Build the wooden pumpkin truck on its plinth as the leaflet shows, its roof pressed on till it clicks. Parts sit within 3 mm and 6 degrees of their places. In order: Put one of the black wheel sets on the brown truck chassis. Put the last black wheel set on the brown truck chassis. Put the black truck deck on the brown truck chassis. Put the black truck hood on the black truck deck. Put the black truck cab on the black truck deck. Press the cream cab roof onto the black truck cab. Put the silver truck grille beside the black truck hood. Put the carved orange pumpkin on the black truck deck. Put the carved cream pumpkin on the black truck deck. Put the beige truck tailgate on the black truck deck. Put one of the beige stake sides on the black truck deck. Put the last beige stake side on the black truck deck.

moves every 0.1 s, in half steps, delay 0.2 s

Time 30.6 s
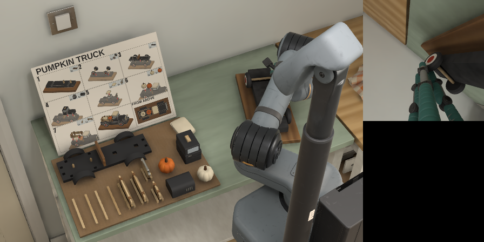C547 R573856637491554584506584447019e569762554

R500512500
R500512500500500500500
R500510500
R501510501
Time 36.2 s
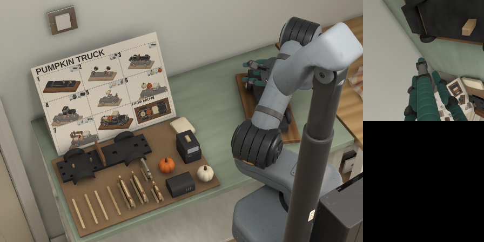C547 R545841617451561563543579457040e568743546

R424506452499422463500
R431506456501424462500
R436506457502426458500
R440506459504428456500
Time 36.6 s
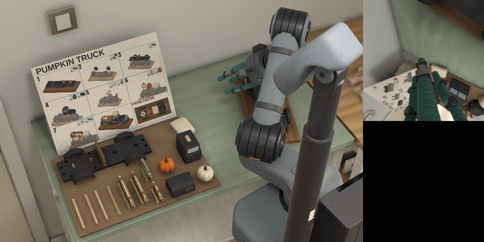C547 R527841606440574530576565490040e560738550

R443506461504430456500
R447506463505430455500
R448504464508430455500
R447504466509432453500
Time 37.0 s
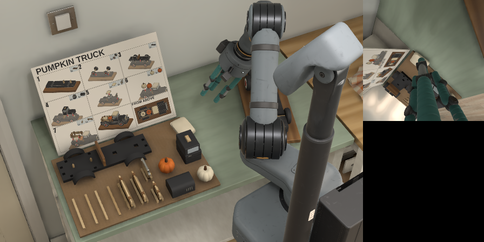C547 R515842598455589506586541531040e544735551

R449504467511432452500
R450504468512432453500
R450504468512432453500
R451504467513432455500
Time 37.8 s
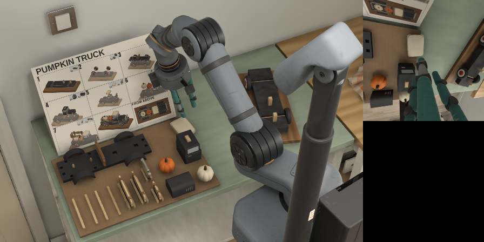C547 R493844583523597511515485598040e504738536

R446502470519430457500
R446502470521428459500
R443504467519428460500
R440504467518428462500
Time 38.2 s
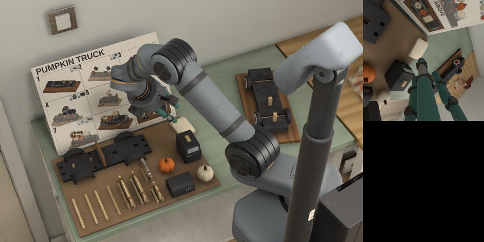C547 R483844578538585536466477591040e487743522

R436506466518428464500
R430506463516426469500
R424508457515424473500
R417510453515424476500
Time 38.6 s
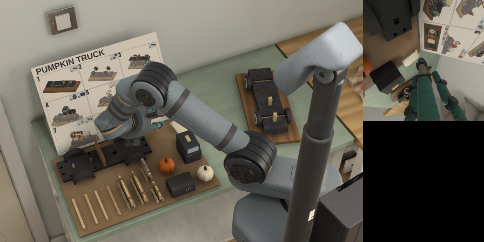C547 R470845572532567567419483556040e476747506

R404514449512426481500
R396518444508428489500
R399522444504440496500
R409524451501454501500
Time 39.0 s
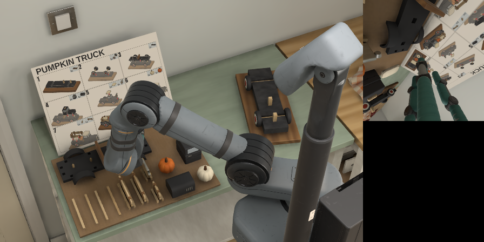C547 R453847562501555583400498502040e470750495

R433528471500472503500
R462530494499486501500
R485520504499494501500
hold
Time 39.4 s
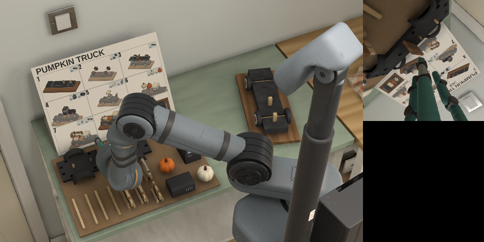C547 R431852551468553579408501462040e467755490

hold
hold
R496516507500500500486
R493532516
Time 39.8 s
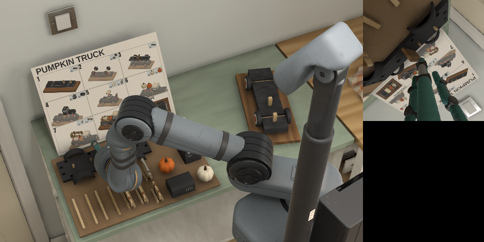C547 R429855551466553577409500459040e467758492

R492540520501500499500
R490538519
R492534517
R495528514
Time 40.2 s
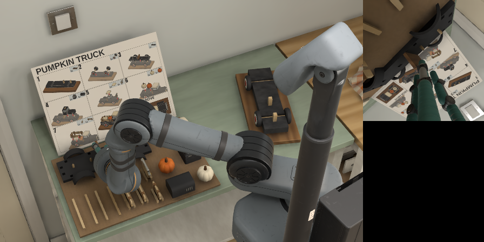C547 R428859553466553578409500460030e465763494

R497518509
hold
hold
hold
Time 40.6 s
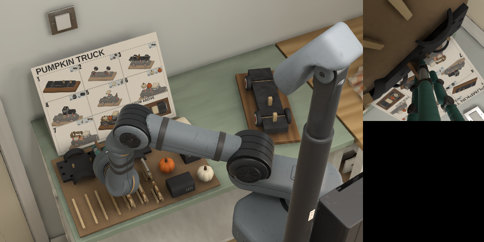C547 R426866557466553578409501460026e464770496

R499502501499500499474
R497506503497500500500
hold
hold
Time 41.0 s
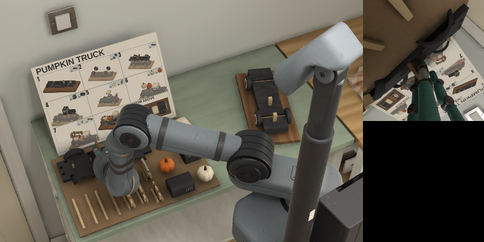C547 R426867557466553578409501459026e464770496

hold
R500496500
R501482499
R503464500500502500500
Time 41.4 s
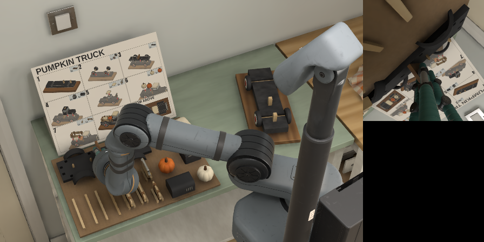C547 R426867557466554577409500459015e464770497

R514448505500506500500
R530440512500512500500
R554434525501520499500
R573434534501528499500
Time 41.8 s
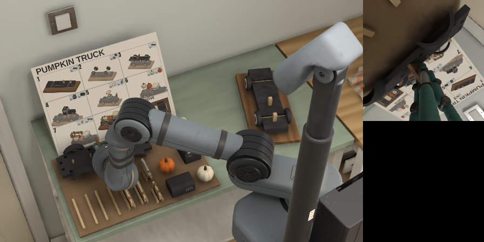C547 R427861557467554577408500461015e466763497

R587440540503534500500
R594448544503536500500
R598458545501538499500
R603466546500540500500
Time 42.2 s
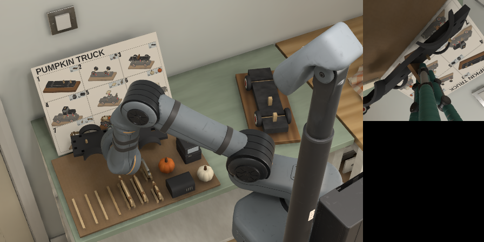C547 R442847564482554582402500478015e471750498

R604472545501540501500e522482524
R605478546503542500500
R604482542501542499500
R604486545501542499500
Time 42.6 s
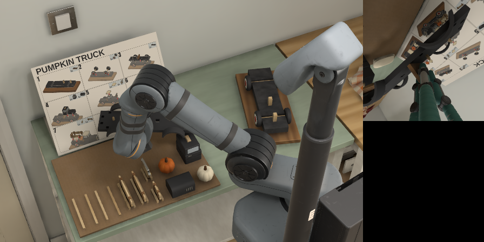C547 R463839573506554584400500507015e477744504

R605488546501540499500
R605490544501540499500
R604490542500540500500
R605492544500540500500
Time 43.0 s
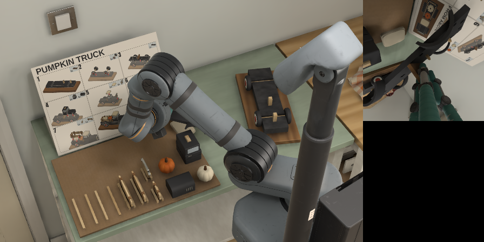C547 R482837582528554580406501533015e482742513

R605494544501538501500
R604496542503538500500
R603496541501540499500
R603498541500540500500
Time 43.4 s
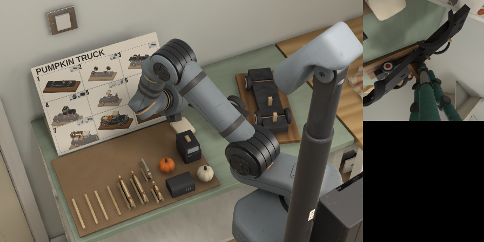C547 R505835591551554568420501559015e489743525

R603500541500538500500
R600500541501538499500
R597502538503536500500
R593506537503534500500
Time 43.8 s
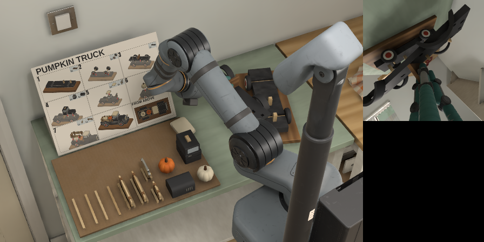C547 R530834601570553547444501583015e499746540

R588510535503532500500
R584516534500532500500
R580520533500530500500
R571524530500528500500
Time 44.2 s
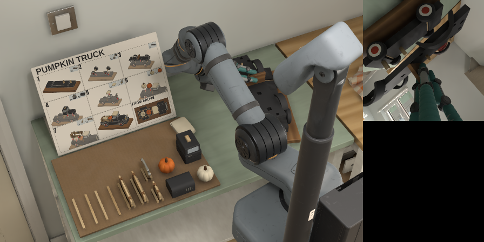C547 R550836609581553527468500595015e510753554

R547532520503516500500
R521536510503506500500
R503522503
hold
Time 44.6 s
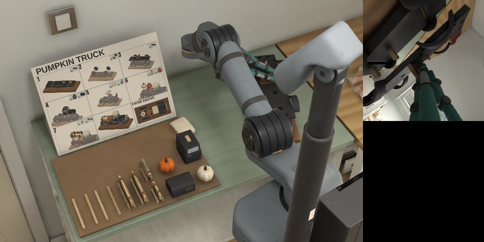C547 R565842615584553510488500599015e519764565

hold
hold
hold
R496500501499502499500
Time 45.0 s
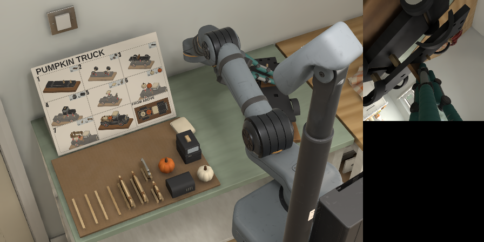C547 R565844616584553511488499599015e520767566

R493502504497502500500
R490504507
R493504507
R493504507
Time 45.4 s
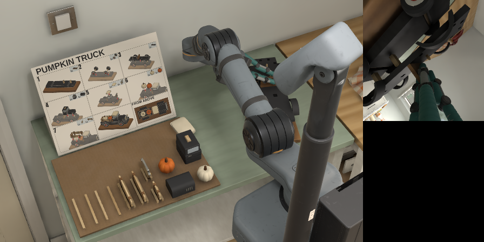C547 R565844616584553509489500599015e519768567

R493504507500500500500
R493504507499500501500
R492504506
R496506504
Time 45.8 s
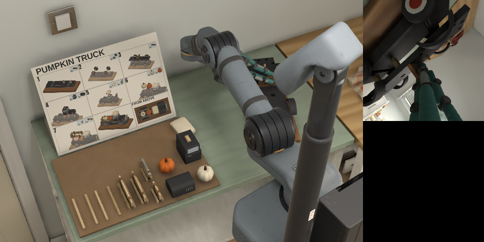C547 R563846618584553509489501599015e519771567

R497508503
R500510500
R500510500
R500510500
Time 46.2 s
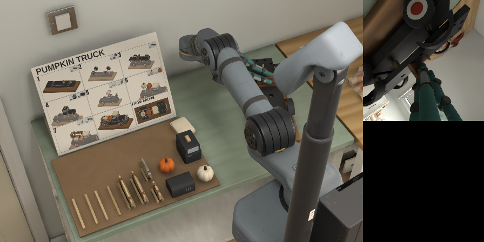C547 R562847619584554508489501599015e519774568

R501512499
R500510497
R499510499
R500510497
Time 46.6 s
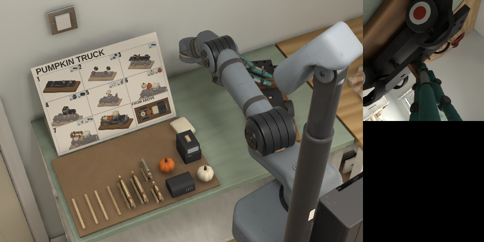C547 R562850619584554509489501599015e519776568

R501510499
R501510499
R501510499
R499510499
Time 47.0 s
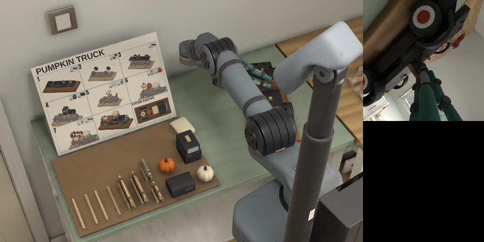C547 R562852619584554509489501599015e519777568

R499510499
R501510499
R501510499
hold
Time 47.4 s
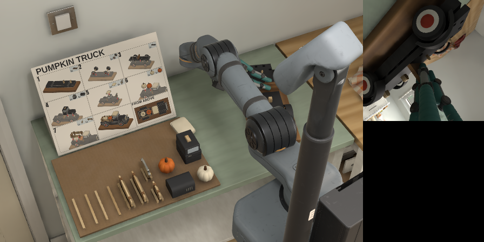C547 R562854619584554509489501599015e519780568

hold
R500500500
hold
hold
hold
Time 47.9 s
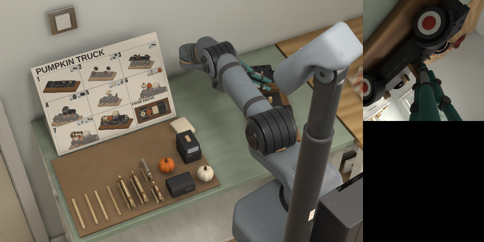C547 R562855619584553509489501599015e519781569

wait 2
R500498500500502500510
R501496501
hold
R500496500
R493484499
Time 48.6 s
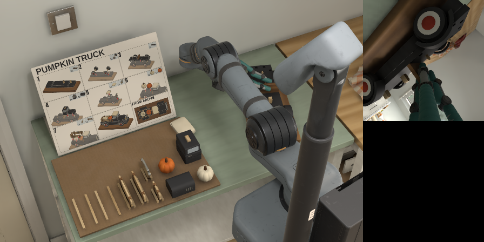C547 R562855619584553508490501599019e519781569

R484470499
R477460498
R473456496
R475458498
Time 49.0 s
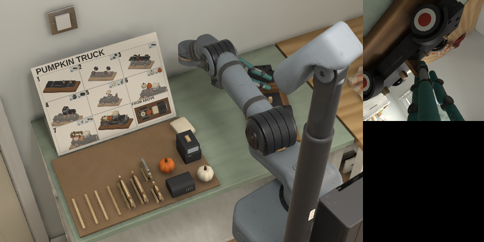C547 R561851619584554508490501599025e518779568

R480466497
R490480499
hold
hold
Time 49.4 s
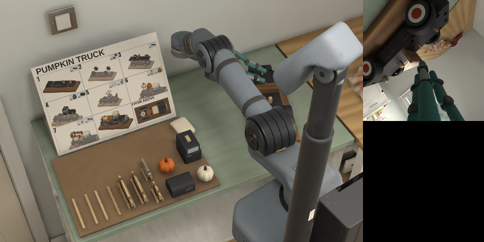C547 R555843618584554508490501599025e516773566

R501500499
hold
R500500500499500501500
hold
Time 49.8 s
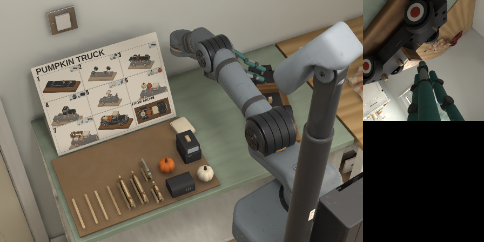C547 R555842618584553508490501599025e516773566

hold
R491496486499506504540
R481490468497514511540
R469484451496524521540
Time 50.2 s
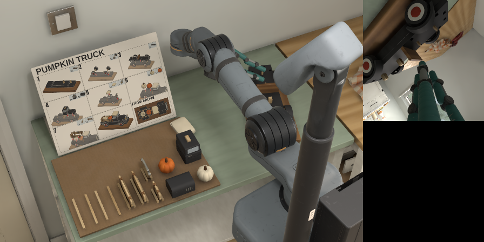C547 R555842618584554508490502599025e516773566

R464480437495532528540
R458480431493536533540
R452482429492538534540
R451486430492540534539
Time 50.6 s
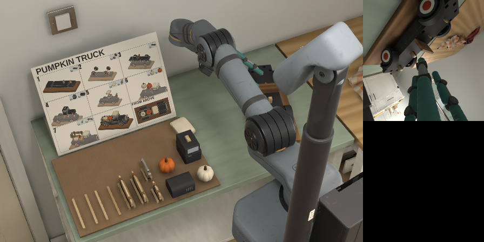C547 R549839609576565493505504600045e517766565

R449490434492540534500
R449494437492540534500
R445498439492538534500
R445500439492538534500
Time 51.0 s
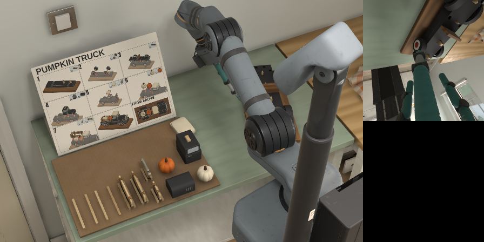C547 R540836596556579474528511595076e521756564

R444502437492538534500
R447504437492540534500e526470476
R445506436492540534500
R445506436493538533500
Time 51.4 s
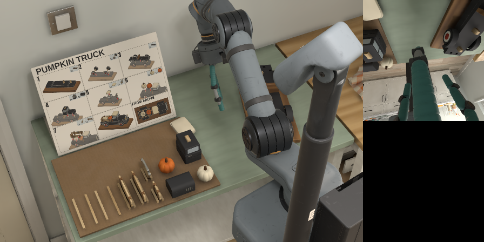C547 R527836581522588457550528582093e527747561

R447506434493538533500
R448508433493538533500
R449512432494536535500
R452514431495536534500
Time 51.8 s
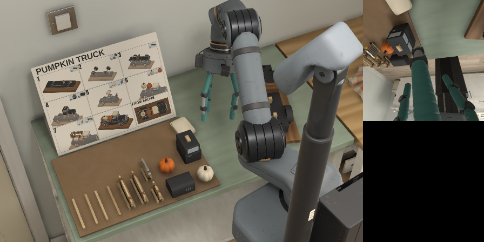C547 R517837569491587452562543566093e532741553

R455518431493536533500
R461528429493534530500
R469536426493532527500
R479544427495528526500
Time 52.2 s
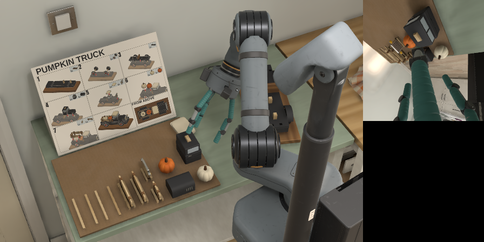C547 R506840554457579455564561546093e538738546

R486550431496524521500
R488548449497516514500
R487542471499508507500
R491526489499502501500
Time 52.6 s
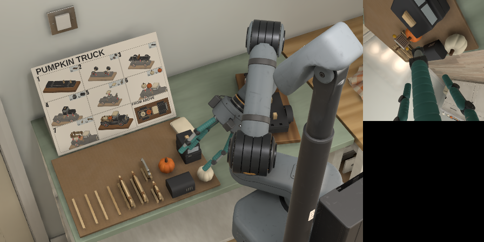C547 R499849537431564466558577527093e547745545

R497508497
hold
hold
R491514497500498500484
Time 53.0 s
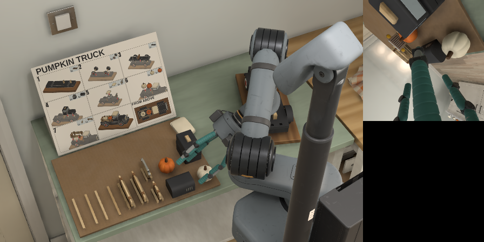C547 R497855533428561468556579524093e549751547

R483526495499498499500
R482532493
R483532495
R486532495
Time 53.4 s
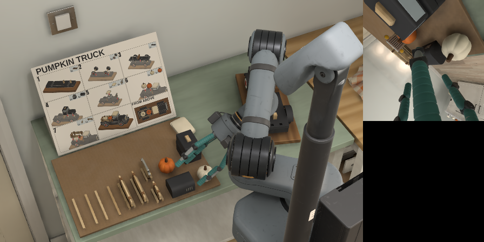C547 R496858532428561467556579525088e547754548

R489528495
R491516497
hold
hold
